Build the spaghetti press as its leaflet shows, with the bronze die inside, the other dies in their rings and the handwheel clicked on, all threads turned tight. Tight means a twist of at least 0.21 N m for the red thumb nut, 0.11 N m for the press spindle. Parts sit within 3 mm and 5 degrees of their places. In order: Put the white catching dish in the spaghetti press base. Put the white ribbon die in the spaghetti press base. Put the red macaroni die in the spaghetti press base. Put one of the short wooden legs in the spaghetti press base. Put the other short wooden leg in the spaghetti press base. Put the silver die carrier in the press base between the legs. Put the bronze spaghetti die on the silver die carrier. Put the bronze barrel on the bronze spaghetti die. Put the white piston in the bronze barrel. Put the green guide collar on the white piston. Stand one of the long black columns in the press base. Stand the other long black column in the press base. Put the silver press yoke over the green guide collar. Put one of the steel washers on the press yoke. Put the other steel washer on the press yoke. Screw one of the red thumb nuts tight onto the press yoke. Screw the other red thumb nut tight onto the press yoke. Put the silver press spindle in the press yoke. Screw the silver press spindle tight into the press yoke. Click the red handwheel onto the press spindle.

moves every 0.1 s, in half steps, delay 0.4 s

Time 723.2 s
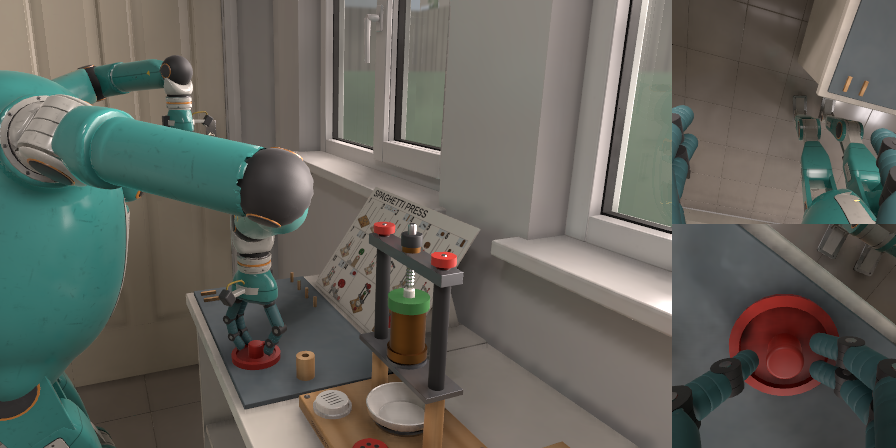C516 R466623477500600500414500552034t500474645i512526646m488525647e481536411 L405561586500600501556501417126t500575645i512426647m488426647e340511620

Rt500505500i500496500m500495500
Rt500505500i500496500m500495500
Rt500499500i500496500m500500499
Rt500501499i500501500m500499499
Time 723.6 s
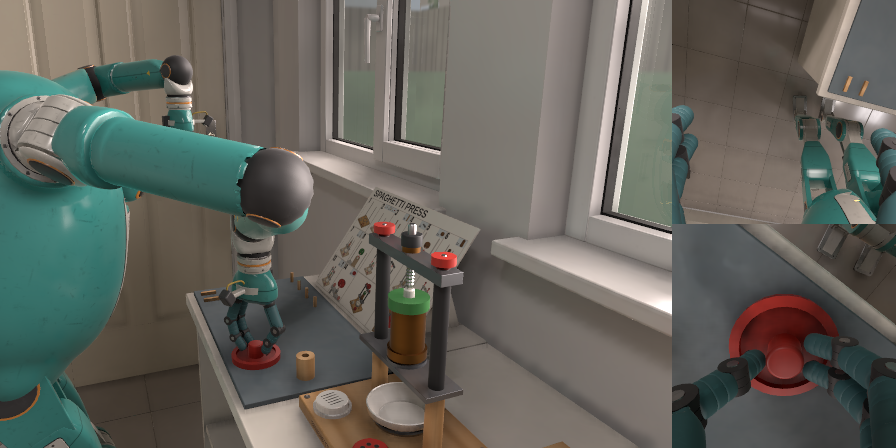C516 R466623477500600500414500552025t500479645i512522646m488520647e481536411 L405561586500600501556501417126t500575645i512426647m488426647e340511620

Rt500512496i500493498m500491497
Rt500523490i500486494m500483494
Ri500484494m500483494
R500496500
R501476499m500483494
R506450497e499462490
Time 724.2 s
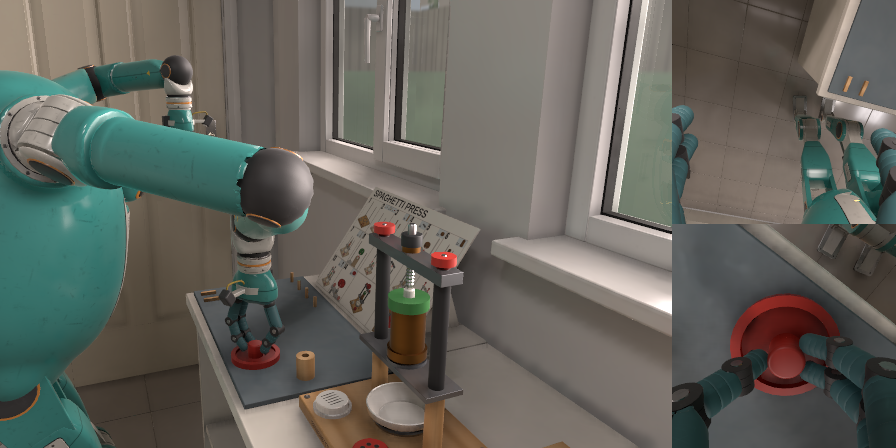C516 R466623477500600500414500552019t500482645i512519646m488518646e481536411 L405561586500600501556501417126t500575645i512426647m488426647e340511620

R517426492e495440480
R530410483
R541402476t500522490i500483494m500481493
R545404475t500524488i500481493m500479492
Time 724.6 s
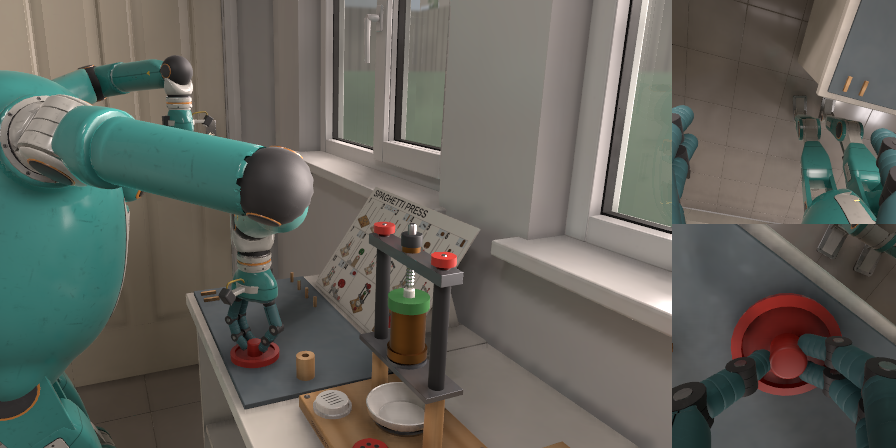C516 R466620477500600500414500552018t500483645i512518646m488518646e481532410 L405561586500600501556501417126t500575645i512426647m488426647e340511620

R548406475497498500500t500527486i500479491m500477490
R550406475497496500500
R551406472497494500500
R552406471499494499500
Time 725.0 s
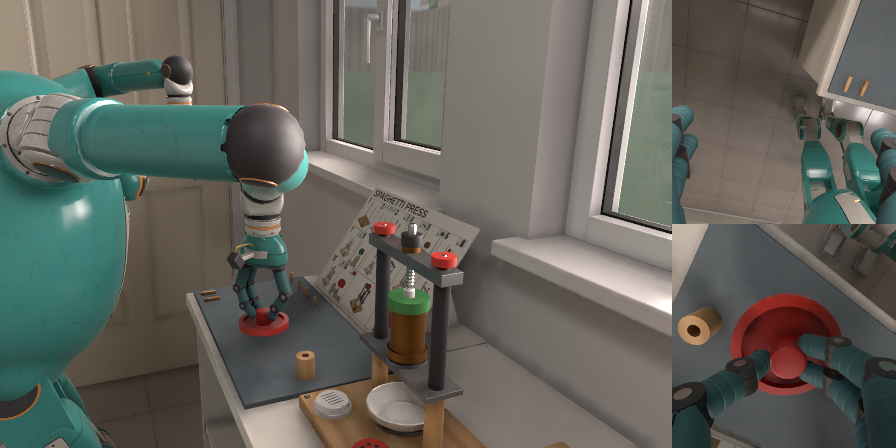C516 R474598473500600501415499552017t500483645i512518646m488517646e476517402 L405561586500600501556501417126t500575645i512426647m488426647e340511620

R552408471499492499500
R554408469499492499500
R554408467497492500500
R554410467497492500500
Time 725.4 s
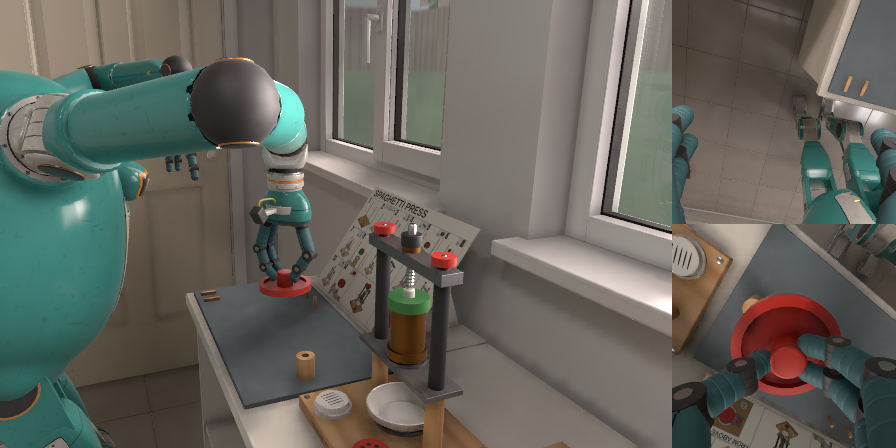C516 R484577467500600500413500549017t500484645i512518646m488517646e470508395 L405561586500600501556500417126t500575645i512426647m488426647e340511620

R555414465499494499500
R558420463499494499500
R562438461
R570454457
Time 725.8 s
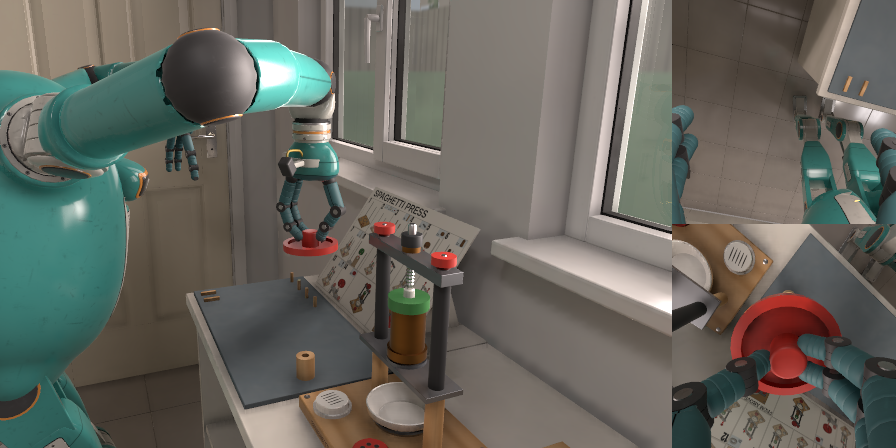C516 R494559460500600500410500544017t500484645i512518646m488517646e466503392 L405561586500600501556501417126t500575645i512426647m488426647e340511620

R577470456
R574480459
R558488468e508500514
R539492480e508498512
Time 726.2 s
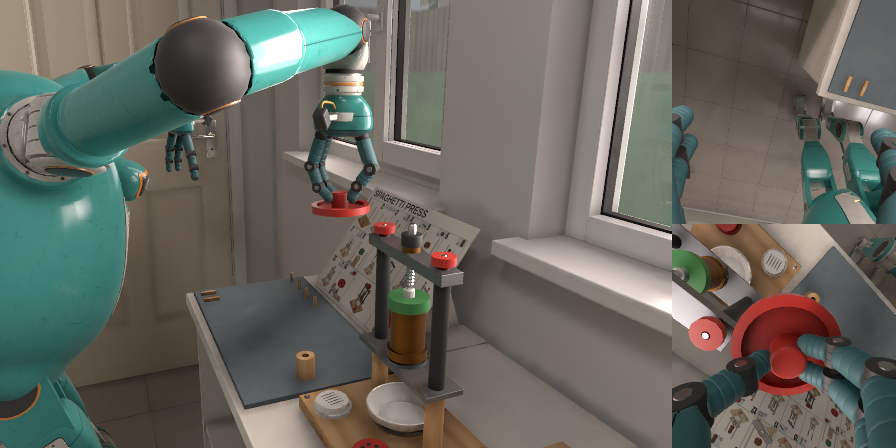C516 R509543451500600500409500540017t500484645i512518646m488517646e466502393 L405561586500600501556501417126t500575645i512426647m488426647e340511620

R526496487e504500507
R520500489e505502506
R513498493e500500503
hold
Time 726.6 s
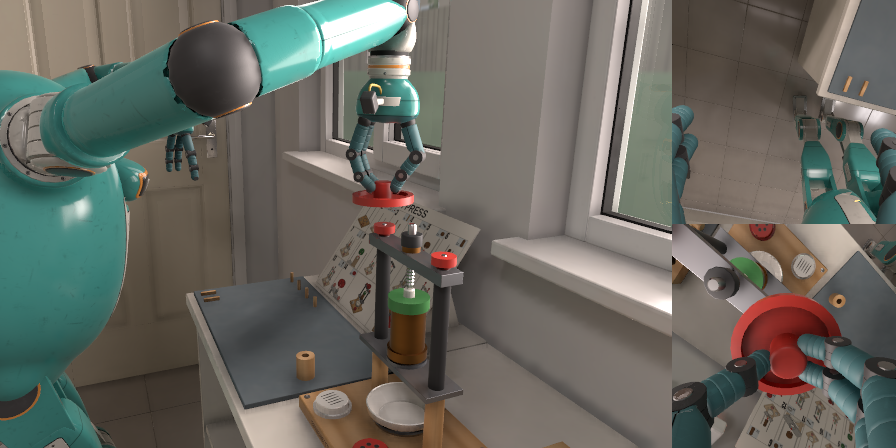C516 R521539443500600500409500540017t500484645i512518646m488517646e469502395 L405561586500600501556501417126t500575645i512426647m488426647e340511620

hold
hold
R503500483501498501500
R509500462
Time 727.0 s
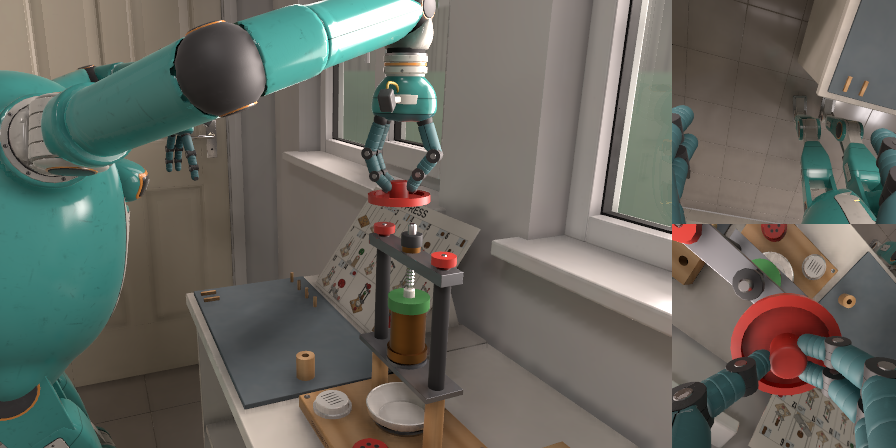C516 R524539442500600499409500540017t500484645i512518646m488517646e469502396 L405561586500600501556501417126t500575645i512426647m488426647e340511620

R512500445506500503500
R512502440507500505500
R510504449
R507506463501500501500
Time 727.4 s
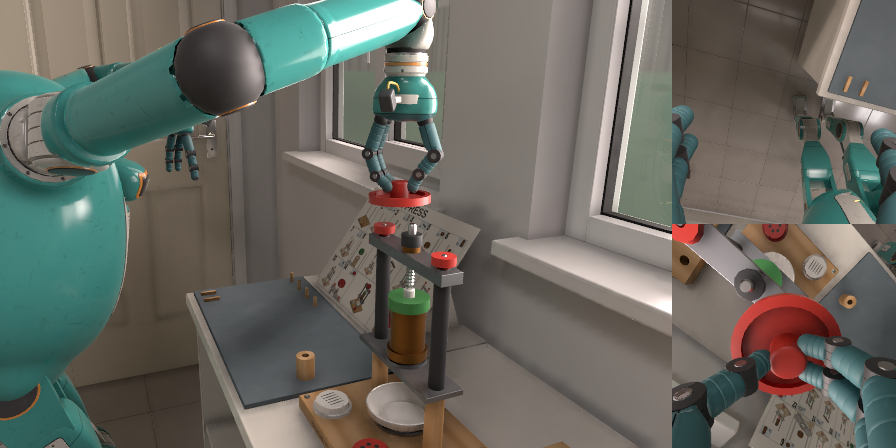C516 R524540439500600500408500540017t500484645i512518646m488517646e468502395 L405561586500600501556500417126t500575645i512426647m488426647e340511620

R504510480
R502510493
R500512500
R500514500
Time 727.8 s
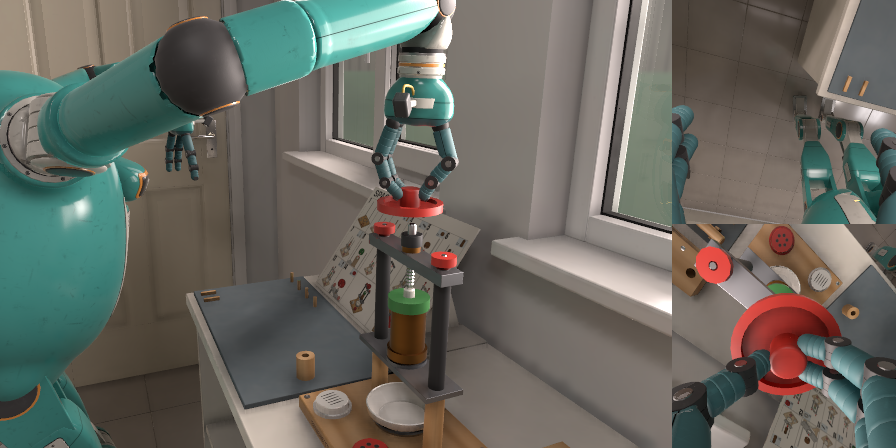C516 R526540427498600504408496540017t500484645i512518646m488517646e465502391 L405561586500600501556501417126t500575645i512426647m488426647e340511620

R500514500
R500512500
R499514501
R499516501501500501500
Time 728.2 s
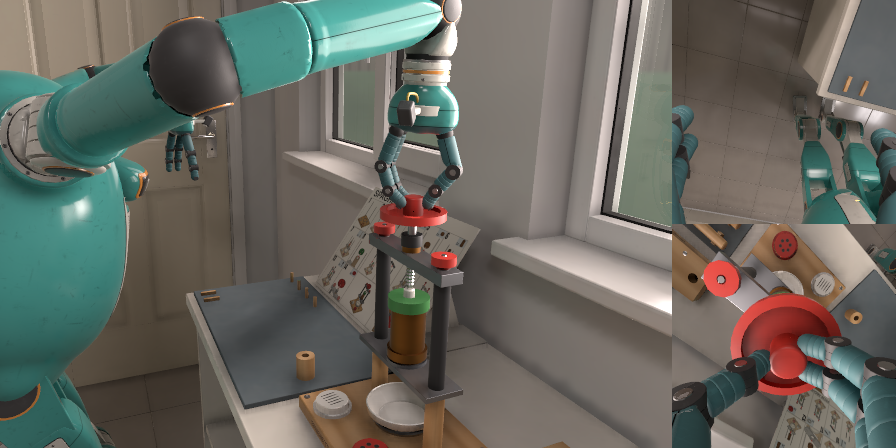C516 R527543426498600504408496540017t500484645i512518646m488517646e465502391 L405561586500600501556501417126t500575645i512426647m488426647e340511620

R500510500
hold
hold
R500504500
